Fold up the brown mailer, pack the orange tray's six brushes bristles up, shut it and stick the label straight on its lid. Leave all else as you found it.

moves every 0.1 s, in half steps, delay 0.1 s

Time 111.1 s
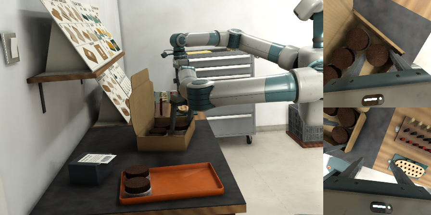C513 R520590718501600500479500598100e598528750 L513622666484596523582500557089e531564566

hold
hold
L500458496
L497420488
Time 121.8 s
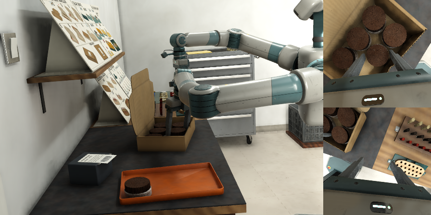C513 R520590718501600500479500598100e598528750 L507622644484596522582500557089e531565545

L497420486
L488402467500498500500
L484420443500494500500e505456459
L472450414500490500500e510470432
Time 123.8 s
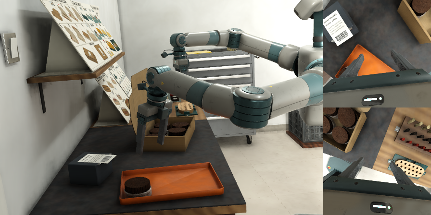C513 R520590717501600500479500598100e598528750 L480607554479596518566500575100e555559487

L470514369
L472514370e529504469
L472514370e527498473
L470512369
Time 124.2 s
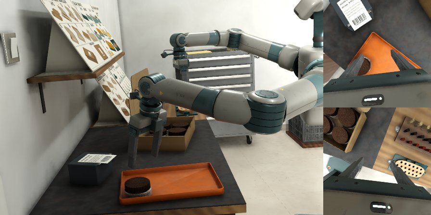C513 R520590717501600500479500598100e598528750 L474611529479596518566500575100e564560478

L471512376
L482510411
hold
hold
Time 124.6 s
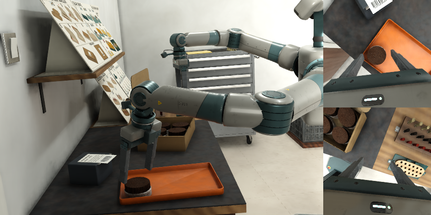C513 R520590717501600500479500598100e598528750 L471613512479596519566499575100e566560476

L502496501
hold
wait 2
L503496503
L502496505
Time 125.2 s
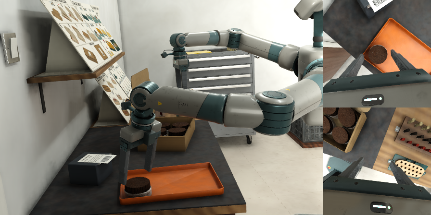C513 R520590717501600500479500598100e598528750 L471613512479596518565500576100e566560476

hold
hold
hold
L504526502
L504550502
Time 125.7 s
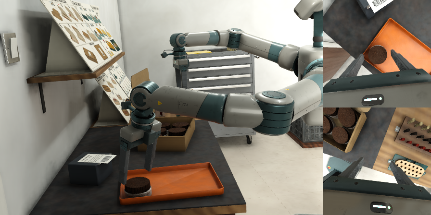C513 R520590717501600500479500598100e598528750 L471613512479596518565500576100e566561476

L504556500
L502536501
hold
hold
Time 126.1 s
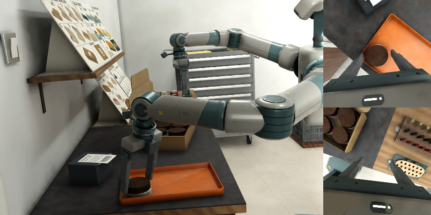C513 R520590717501600500479500598100e598528750 L471621512479596518565500576100e567563476

hold
L504498502500500500472
hold
hold
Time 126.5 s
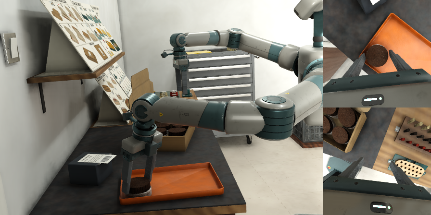C513 R520590717501600500479500598100e598528750 L471621512479596518565500576078e567564475

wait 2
L502496501
L502496501500500500490
L502490501
L502480501
L502444501
L502414501
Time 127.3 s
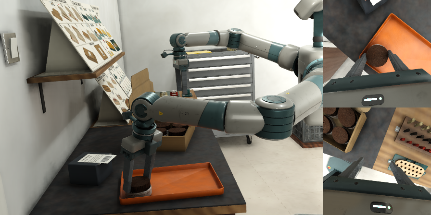C513 R520590717501600500479500598100e598528750 L471620512479596518565500576078e567563476

L504420502
L504452502
hold
hold
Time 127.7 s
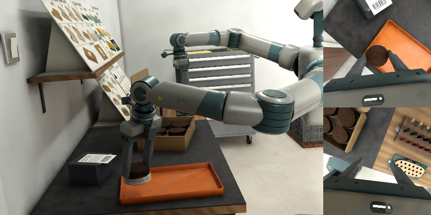C513 R520590717501600500479500598100e598528750 L471609512479596518565500576078e566560476

hold
L512490547499502502500e490494507
L523482593e485492515
L533478630500504500500e474492524
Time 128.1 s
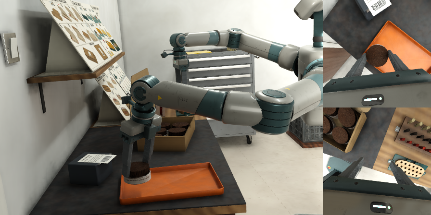C513 R520590717501600500479500598100e598528750 L472608518479596518566501575078e565559477

L536476638500504500500e467496531
L536478636501504498500e463492539
L535478635501504498500
L535478635501504498500
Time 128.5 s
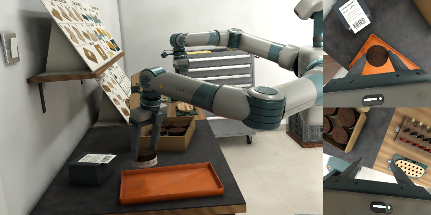C513 R520590717501600500479500598100e598528750 L478605542479596518567501574078e560557482

L535476635500504500500
L535476635500504500500
L537476634500504500500
L539480635502506501500e453488567
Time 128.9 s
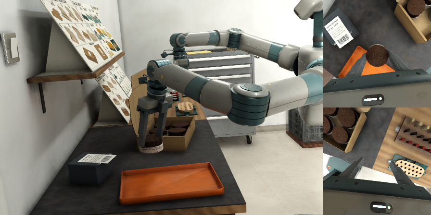C513 R520590717501600500479500598100e598528750 L482602562480596518569501573078e554557488

L542484634502508501500e454488569
L547488632501512498500e455492574
L551490632501516498500e455496578
L555496629500518500500e458496580
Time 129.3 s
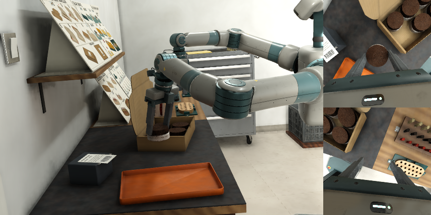C513 R520590717501600500479500598100e598527751 L490599588481596519573501568078e544554503

L557498630502518501500e461494583
L558498628502518501500
L556496627501518498500
L544506609500514500500
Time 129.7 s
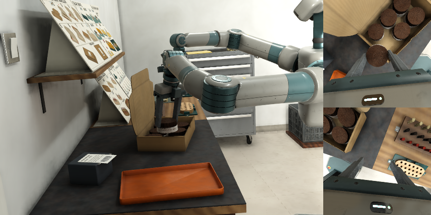C513 R520590718501600500479500598100e598528750 L499599610483596521580501560078e538553518

L530518587
L514536552
L505552524
L502568505
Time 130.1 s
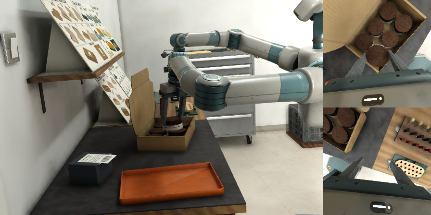C513 R520590718501600500479500598100e598528750 L503604622484596522582501557078e534556527

L501576498
L503576497
L502566496e503534493
L503548499
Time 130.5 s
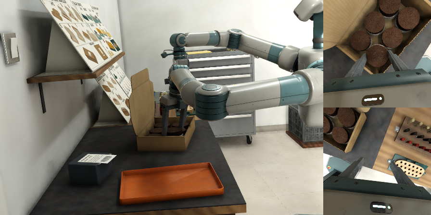C513 R520590718501600500479500598100e598528750 L503618622484596522582501557078e535564526

L501528498500500500510
hold
hold
hold
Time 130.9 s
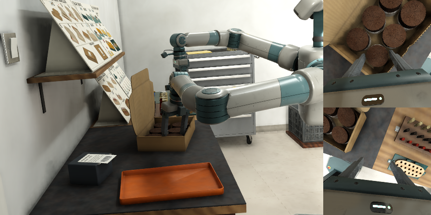C513 R520590718501600500479500598100e598528751 L503622622484596522582501557088e535565526

hold
hold
hold
hold
L502498496
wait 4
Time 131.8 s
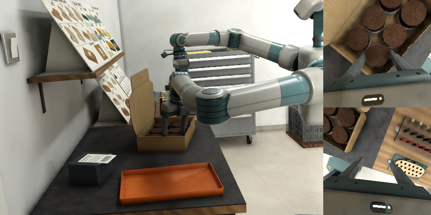C513 R520590718501600500479500598100e598528751 L503621622484596522582501557088e535565525

R487478475501502507500 L501456498
R472458450503502514500 L496412494
R459444434505502518500 L484378486499494502500
R459446434505500518500 L474378475497490501500
R458454440504500515500 L457386464493484501500
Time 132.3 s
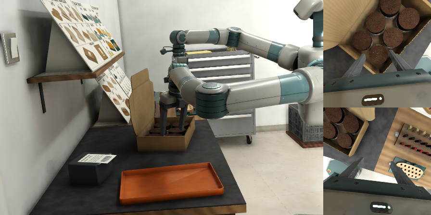C513 R515584710493600502480497598100e595524746 L501608621483596521581501559088e535556525

R459458445503498514500e470476459 L445390456491480500500
R458462447501498512500e469476456 L438392451488476501500
R457460448503498512500 L436394448488474501500
R456460450503498512500 L434396451490474502500
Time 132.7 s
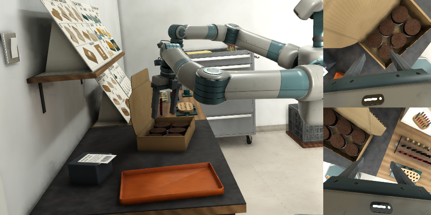C513 R508577700486599503480494598100e591519739 L491589613481597514573505568088e535545528

R451460452503496512500 L432400457490476502512e503432538
R440458458502496510500 L427408477492480503500
R426454463501498507500 L422416499492486503500
R413450470 L416428527
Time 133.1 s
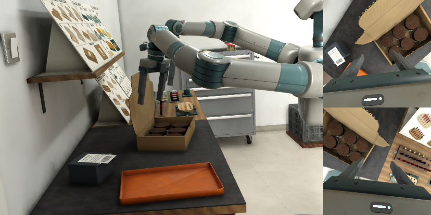C513 R500571693480598505479491597100e587517732 L481574607479598507564508576100e535536532

R406450476 L417438545
R428464486 L438458541
R462478492 L467476525
hold
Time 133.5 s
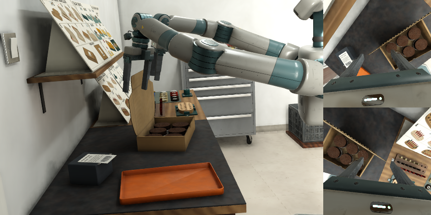C513 R484563689479598504479491597100e577516716 L467563612479598505562509578100e535528551

hold
hold
hold
hold
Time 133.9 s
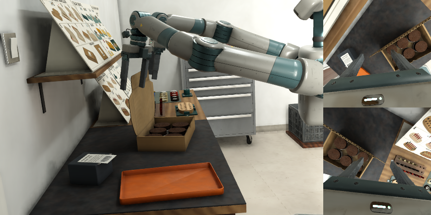C513 R483562688478598505479491597100e576516714 L465562613478597504562510578100e535527553

R502500501
R503500499 L502502501
hold
hold
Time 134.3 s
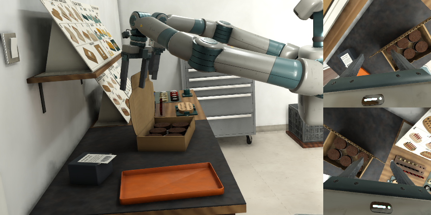C513 R483562688478598505479491597100e576516714 L465562613478597504562510578100e535527553

hold
hold
R497520501500500496500e485512480 L500518500500500496500
R493542501499498488500 L496542500499500488500
R486560503496498483500 L490560502496498485500
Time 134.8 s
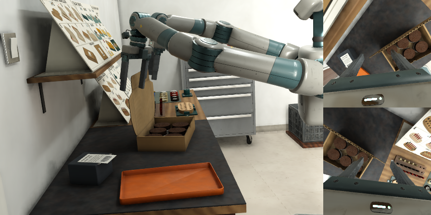C513 R483563688479598505479491597100e575516714 L465563613478598504562510578100e535528553

R486564503496498483500 L488564503496498485500
R492550503 L493550501496498489500
R500534500 L500532500
R504514500500500500500 L505514498
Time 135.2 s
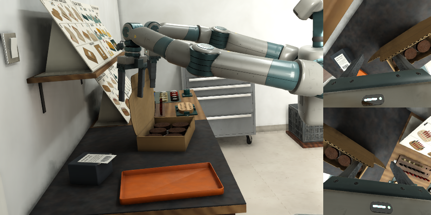C513 R480574689488599503477495597100e570523707 L462575614488599502562506578100e533533560

hold
hold
R503500499500500500460 L503498499500500500460
L503498499
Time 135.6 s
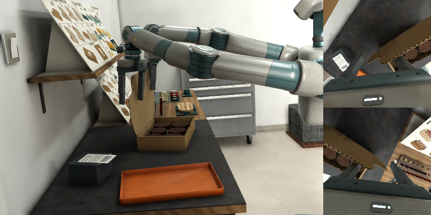C513 R480576689488599503477495597100e570524708 L463576614488599502562506578100e533534559

hold
hold
R507496499500500500460 L505498498502500501460
R520496498500500500460 L518496493502500501460e499498482
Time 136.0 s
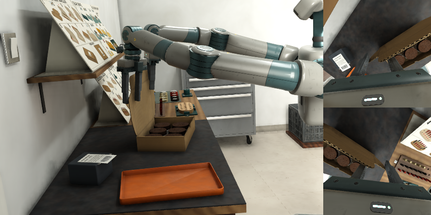C513 R480576689489599502477495597046e570524708 L463576614488599502562506578046e533534559

R535498496500502500477 L534498491502498501477
R539498495499510502500 L538498488500492500500
R533498499499518502500 L532498488501482498497
R524498500497530501500e506490511 L521498492502470496500
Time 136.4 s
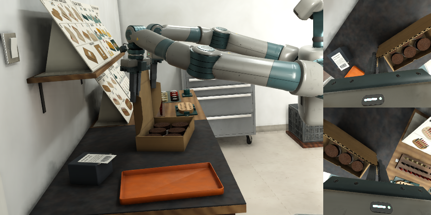C513 R484576688488599502478495597008e572523713 L467576613487599503562506579008e533534553

R514496502498540499500 L513498495503460497504
R509496500498546499497 L510498498503454499500
R505496498498550499506 L509498500501452498500
R504496500497548501504 L507498499501452498500
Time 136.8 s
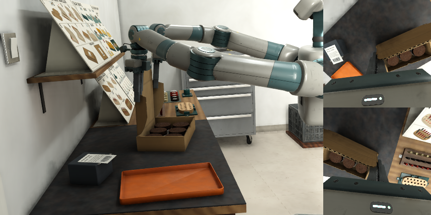C513 R486576686488599501500499600004e574521715 L470576614488599504543502590003e533535551

R504496500498534499500 L504498500501466498500
R504496500500518500500
hold
hold
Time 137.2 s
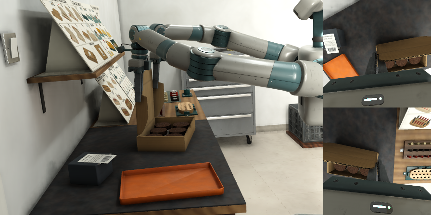C513 R487576686488599502517500598007e574521715 L470576614488599503526500596007e533535552

hold
R502496495499516502500 L505496502502484501500
R500496489497534501500 L508496506504466500500
R499496487495546502500 L509496510504454500500
R497496486495550502500 L508496512505450498500
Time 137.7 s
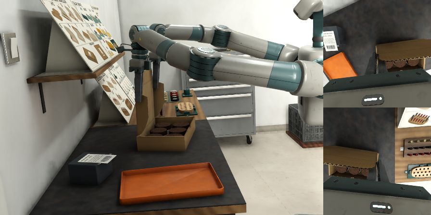C513 R487576685488599502525501597006e574521714 L470576614488599503518499598007e533535552

R497496486495550502500 L506496516507450499500
R496496485495548502500 L504496515507452499500
R497496486495538502500 L505496513506464501500
L506496511504478500500
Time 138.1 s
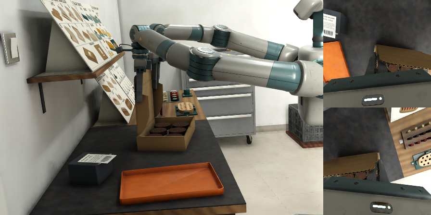C513 R486576684489599504555503584006e573521711 L471576615488599501486497599006e533535554

L505496509504492500500
L505496509
hold
R503498499500500500500 L503498499500500500500
hold
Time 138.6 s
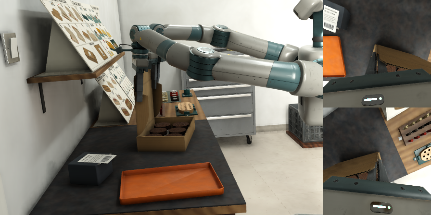C513 R486576684489599504560503580006e572521711 L471576615488599501480497598006e533535554

hold
hold
R503498499
R503498499499500502540 L503498499502500501540
R504498500497494503540 L503498499504506502540
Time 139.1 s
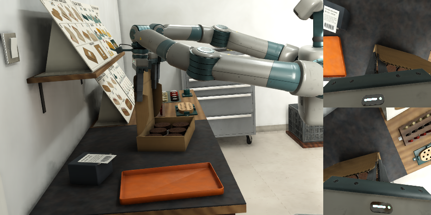C513 R486576684489599505559503581006e572521711 L471576615488599500481497598006e533535555

R504484500497488503540 L501486498504512500540
R503446508499478502514 L496452489502522501517
R498408510501472503500 L490424478502526501500
R495386502506466507500 L484418467510526502500
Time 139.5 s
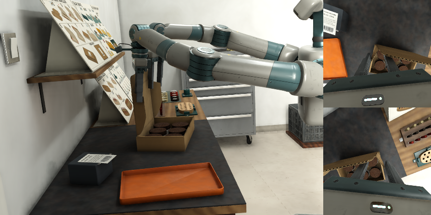C513 R486573684488599503554504584060e573520712 L470574615488599503487496599046e533534554

R490388487510464511500 L479440458520522500500
R481402470512462516500e502456446 L473472453529518499500
R473418451512464516460 L470502454531516498460
R468438434509474515460 L475526463525512498460
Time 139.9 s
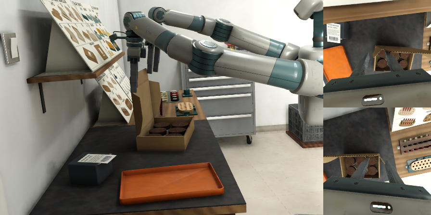C513 R483553682480598504532503595060e574510703 L466562607490598516502484599060e534532547

R465458419507484510460 L483540475516506498460
R463478414504492506479 L492550488509502500471
R463494414 L499554497e493536482
R470502428 L502548501e495528487
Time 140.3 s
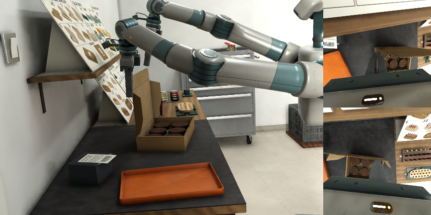C513 R478546670475597505522501597000e572509691 L463568603491596526506475597000e534537542

R485502454 L505528502
hold
R504500500
hold
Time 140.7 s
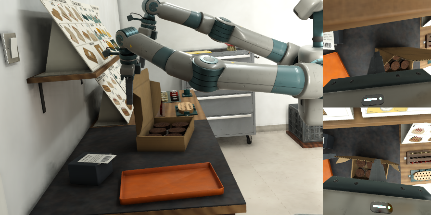C513 R473546660475597505522500598000e568512675 L463575603491596527506474596000e533541538

hold
hold
hold
hold
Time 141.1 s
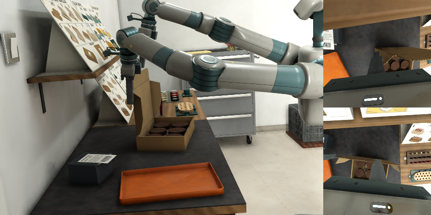C513 R473547660474597506522500598000e568512674 L463575603491596527506474596000e533541538

L504494502
hold
hold
hold
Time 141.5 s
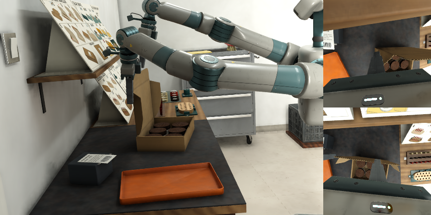C513 R473546660474597505522500598000e568512675 L463574603491596527506474596000e533540538

L504498502
R509508504
R512518503
R512524503
R510522502
R511514500
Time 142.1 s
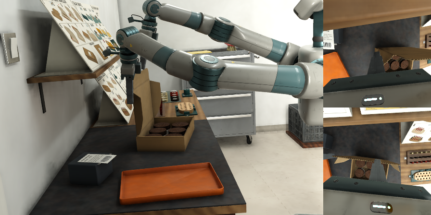C513 R474549661474596506522500597000e569512681 L463575603491596527506474596000e533540539

R516508498
R530508496 L504498502
R543510492e515488550
R558512488
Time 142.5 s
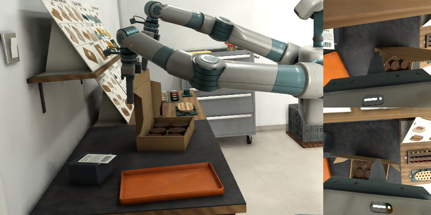C513 R477550660474596506522500597000e571510689 L463574603491596527506474596000e533540539

R565516487
R558520488499500497500
R545522491
R536526494
